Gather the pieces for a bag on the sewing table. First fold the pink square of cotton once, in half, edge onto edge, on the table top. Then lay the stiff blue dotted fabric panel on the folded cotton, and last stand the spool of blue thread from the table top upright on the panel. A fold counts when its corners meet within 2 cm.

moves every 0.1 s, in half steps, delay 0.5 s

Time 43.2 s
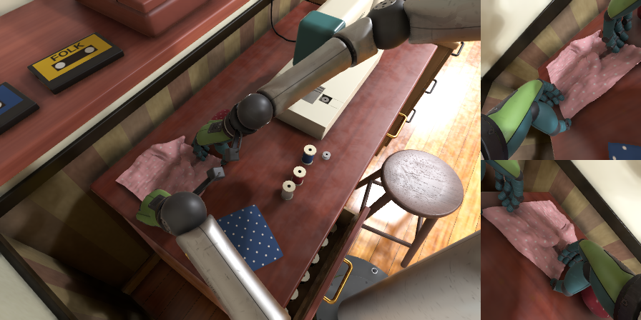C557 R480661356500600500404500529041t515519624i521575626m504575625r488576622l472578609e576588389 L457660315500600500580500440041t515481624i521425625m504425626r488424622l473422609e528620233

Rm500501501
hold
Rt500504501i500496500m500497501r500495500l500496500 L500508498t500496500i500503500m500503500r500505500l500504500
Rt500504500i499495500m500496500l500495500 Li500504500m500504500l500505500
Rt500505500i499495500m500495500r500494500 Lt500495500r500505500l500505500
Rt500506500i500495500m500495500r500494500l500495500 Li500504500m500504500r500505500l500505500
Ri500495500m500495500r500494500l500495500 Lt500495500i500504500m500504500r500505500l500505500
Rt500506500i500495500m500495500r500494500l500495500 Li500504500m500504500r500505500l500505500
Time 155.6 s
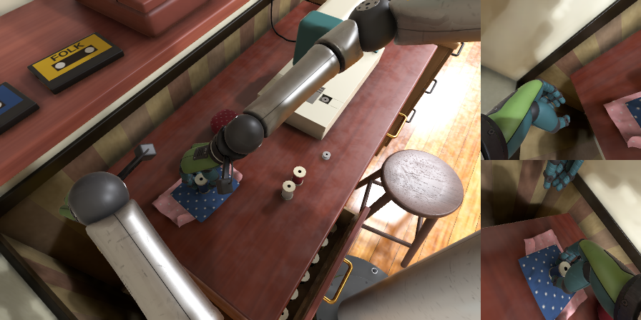C557 R475656334500600500401500517024t515525624i521562626m504565626r488557622l472559609e563583381 L431637309500600500585500448027t515474624i521432625m504432626r488433622l473430609e507604232

Rt500491500i500513500m500511500r500517500l499513501
Rt500487500i500517500m500514500r500522500l500519501
Rt500486500i500516500m500515500r500518500l500521500
Rt500491500r500513500l501514499
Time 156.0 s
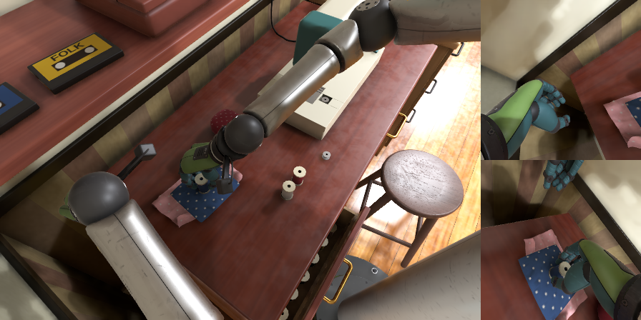C557 R475656334500600500401500517027t515523624i521564626m504566626r488559622l472561609e564583381 L431637309500600500585500448027t515474624i521432625m504432626r488433622l473430609e507604232

Rt500496500
Rl501502499
hold
hold
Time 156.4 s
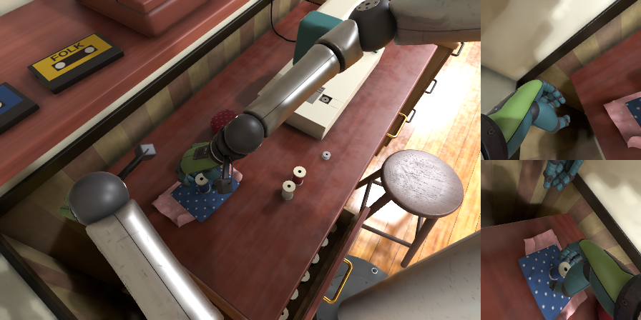C557 R475656334500600500401500517053t515512625i521580626m504580626r488579622l472579610e564583381 L431637309500600500585500448027t515474624i521432625m504432626r488433622l473430609e507604232

hold
hold
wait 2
R500498500
R500496500
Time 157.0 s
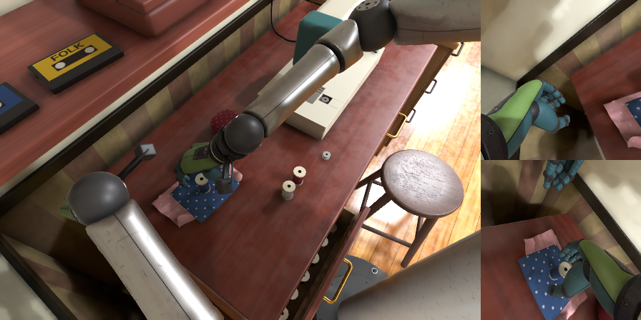C557 R475656334500600500401500517066t515506625i521587626m504587626r488588622l473590609e564583381 L431637309500600500585500448027t515474624i521432625m504432626r488433622l473430609e507604232

R500488500
R500478500
R500468500
R500458502
R502446500
R504440500
R518444503
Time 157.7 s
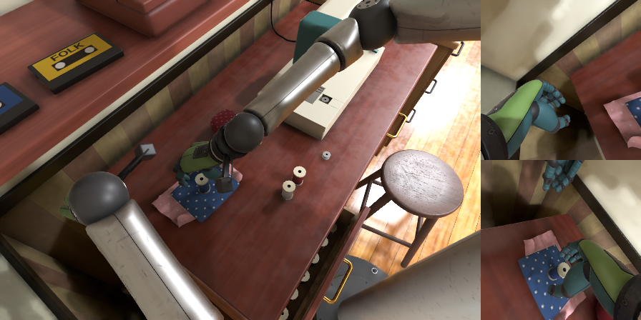C557 R475654334500600500401500517066t515506625i521587626m504587626r488588622l473590609e563583381 L431637309500600500585500448027t515474624i521432625m504432626r488433622l473430609e507604232

R534454506
R548466507
R558478509
R562482509
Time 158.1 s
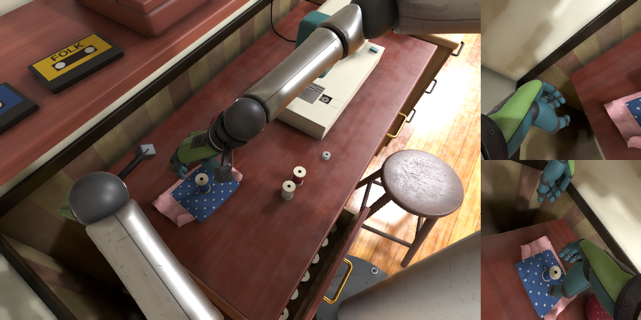C557 R475644334500600500401500517066t515506625i521587626m504587626r488588622l473590609e563578384 L431637309500600500585500448027t515474624i521432625m504432626r488433622l473430609e507604232

R558484509
R548486507
R534490506
R518496503
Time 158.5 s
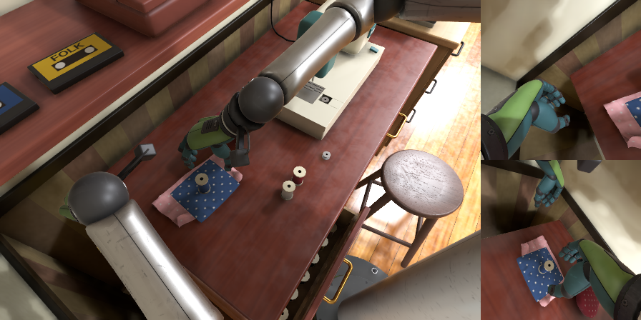C557 R483635335500600500402500517066t515506625i521587626m504587626r488588622l473590609e567573390 L431637309500600500585500448027t515474624i521432625m504432626r488433622l473430609e507604232

hold
hold
hold
hold
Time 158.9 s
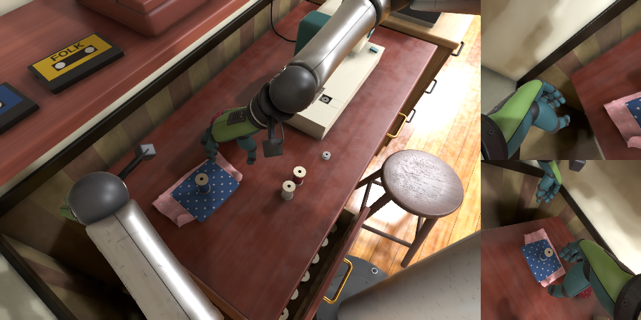C557 R494632337500600500402500517066t515506625i521587626m504587626r488588622l473590609e574572397 L431637309500600500585500448027t515474624i521432625m504432626r488433622l473430609e507604232

hold
hold
hold
hold
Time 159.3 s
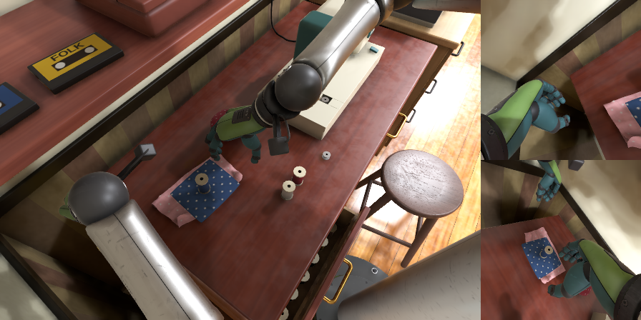C557 R496631337500600500402500517066t515506625i521587626m504587626r488588622l473590609e575572398 L431637309500600500585500448027t515474624i521432625m504432626r488433622l473430609e507604232

hold
hold
hold
hold
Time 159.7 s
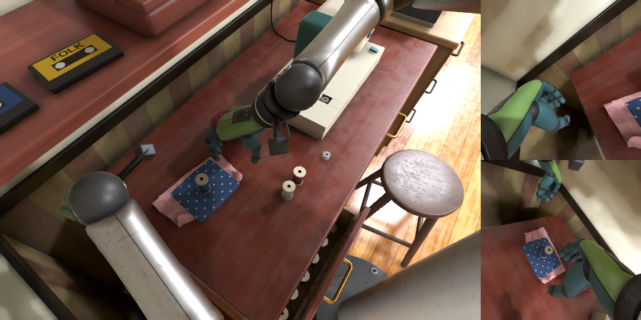C557 R496631337501600500402501517066t515506625i521587626m504587626r488588622l473590609e575572398 L431637309500600500585500448027t515474624i521432625m504432626r488433622l473430609e507604232

hold
hold
hold
hold
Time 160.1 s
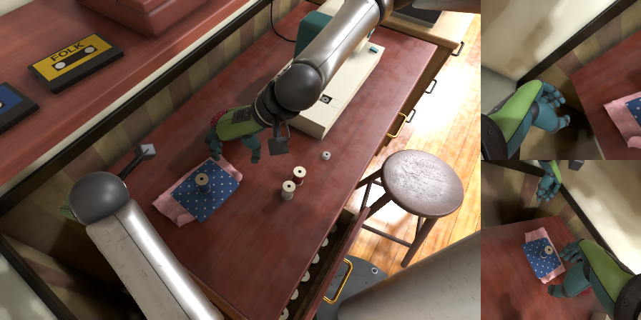C557 R496631337501600500402501517066t515506625i521587626m504587626r488588622l473590609e575572398 L431637309500600500585500448027t515474624i521432625m504432626r488433622l473430609e507604232

done
